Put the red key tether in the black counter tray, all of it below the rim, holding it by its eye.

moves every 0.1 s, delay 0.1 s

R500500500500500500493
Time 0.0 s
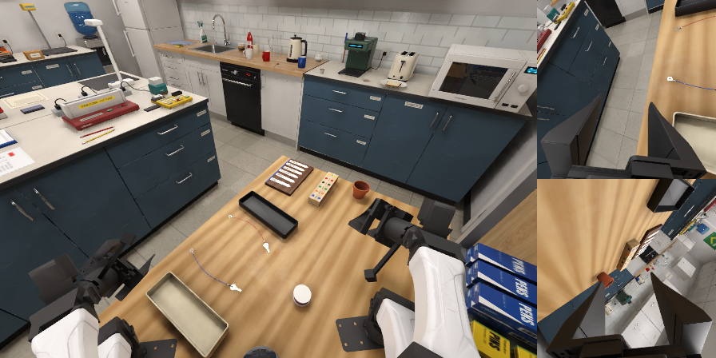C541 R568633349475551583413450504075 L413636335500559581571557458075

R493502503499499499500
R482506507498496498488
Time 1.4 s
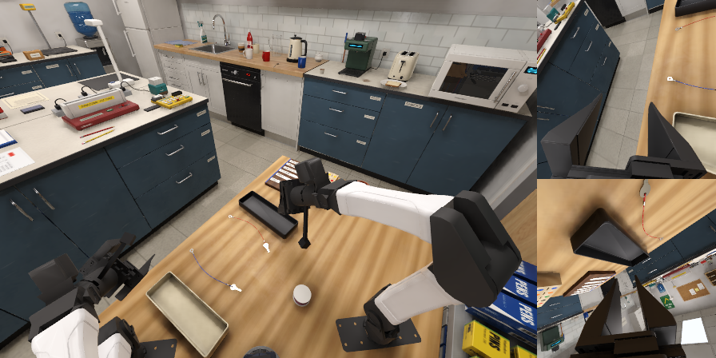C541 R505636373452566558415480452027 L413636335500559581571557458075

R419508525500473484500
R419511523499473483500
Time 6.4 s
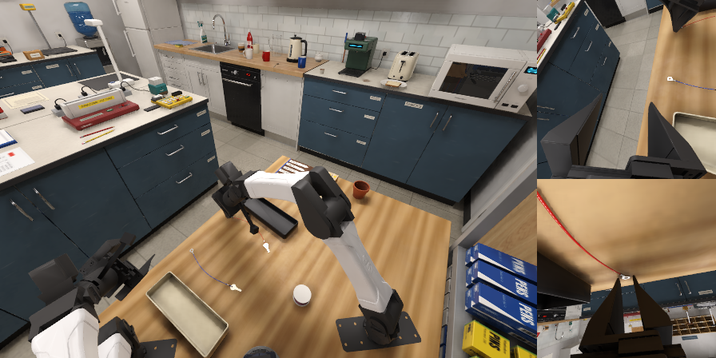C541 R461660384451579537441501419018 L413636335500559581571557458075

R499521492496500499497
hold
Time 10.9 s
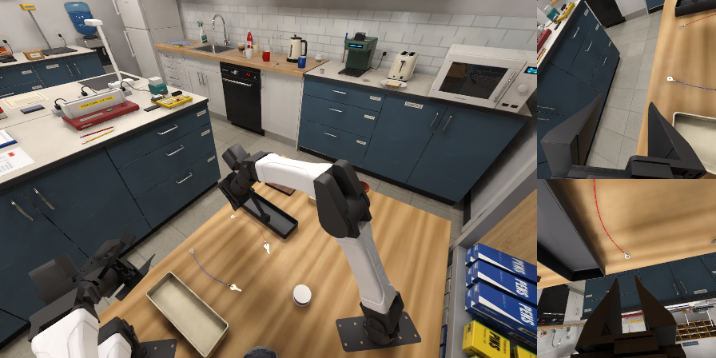C541 R470647381453582532443499418027 L413636335500559581571557458075

R480537503
R486532501501500500500
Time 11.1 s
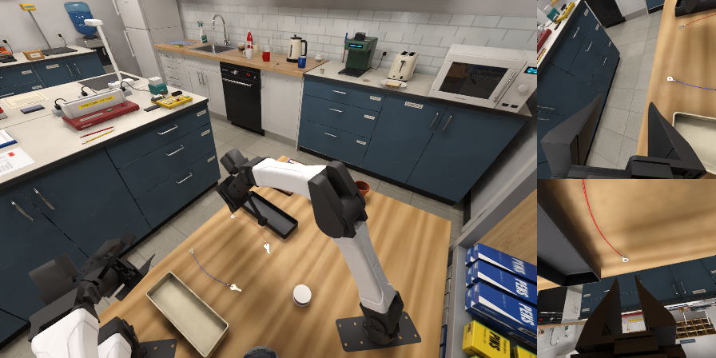C541 R466651382451581532444500417027 L413636335500559581571557458075

hold
R496519500
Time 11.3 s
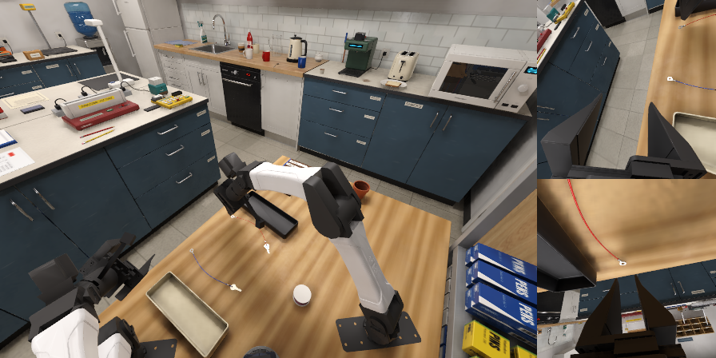C541 R465653382451581533444500417027 L413636335500559581571557458075

R498515500
R499515501
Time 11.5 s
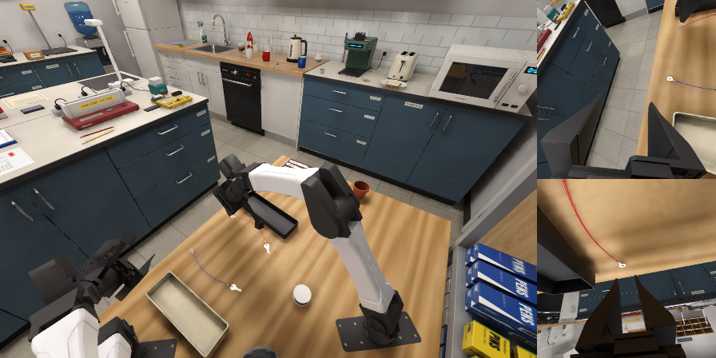C541 R465653382451581533444500417027 L413636335500559581571557458075

R502521505501501498500
R504526509502500498500
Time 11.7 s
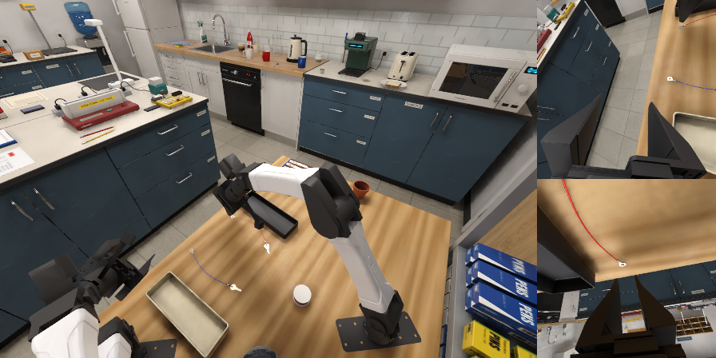C541 R465653382451580533444500417027 L413636335500559581571557458075

R505531510
R507534507501500497500
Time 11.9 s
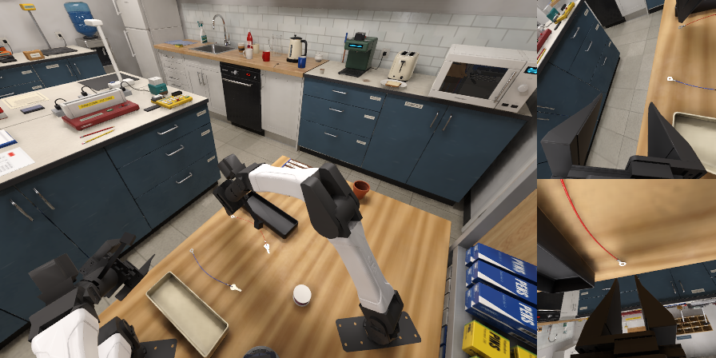C541 R465654383450580534444501417027 L413636335500559581571557458075

R506533505
R506529505
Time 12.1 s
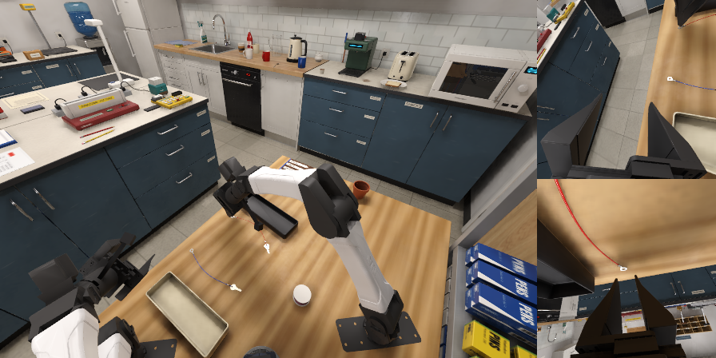C541 R465658383451580534444501417027 L413636335500559581571557458075

R505524505
R505522505
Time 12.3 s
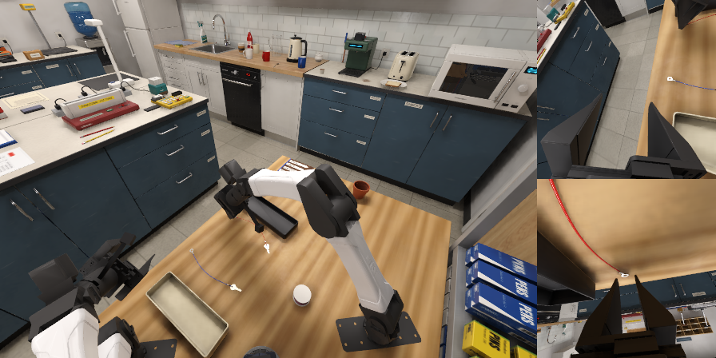C541 R465659383451580534444501417027 L413636335500559581571557458075

R506522504
R507523503500500497500
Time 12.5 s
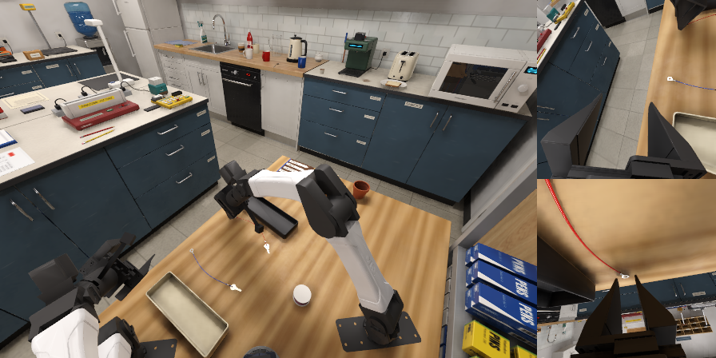C541 R465660384450580535444501417027 L413636335500559581571557458075

R507522503
hold
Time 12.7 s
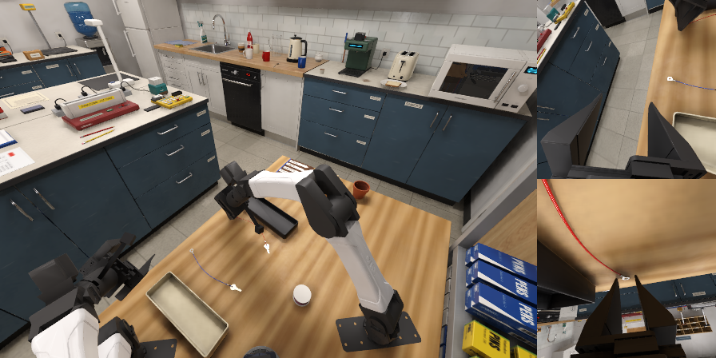C541 R465660384450580535444502417027 L413636335500559581571557458075

hold
R499507500499498498500
R493497498498497499500
R492500497
R493506497
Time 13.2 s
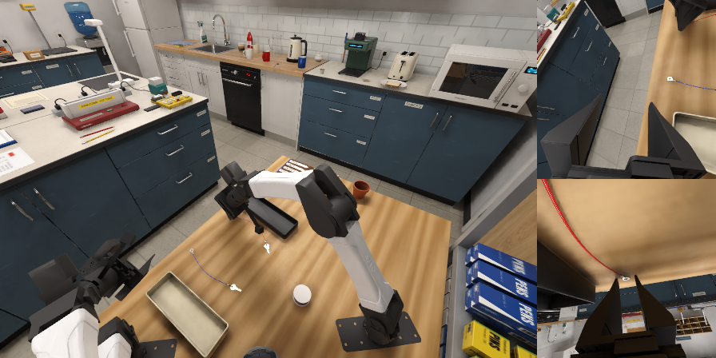C541 R464659383450580534445501417027 L413636335500559581571557458075

R497514497
R501523495
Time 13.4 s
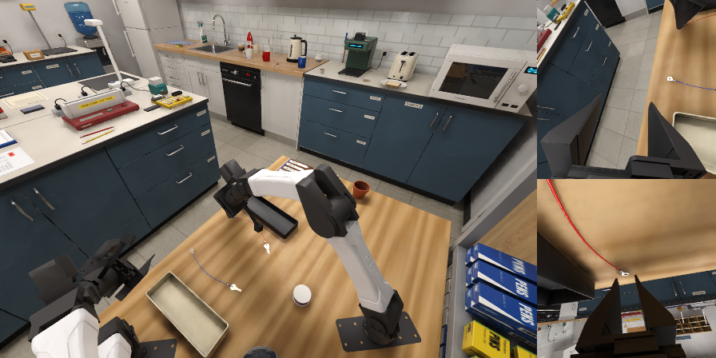C541 R463658384449579535445501417027 L413636335500559581571557458075

R501526495
R502528495
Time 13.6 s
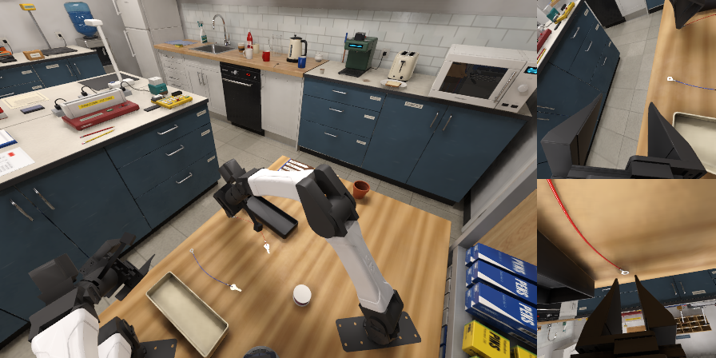C541 R463659384450579534445501417027 L413636335500559581571557458075

R502527495497498497500
hold
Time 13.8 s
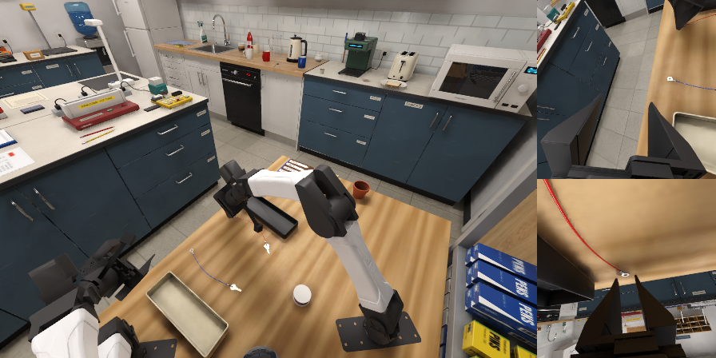C541 R464660384450579534445501417027 L413636335500559581571557458075

hold
R502520495
R504520494498498498497
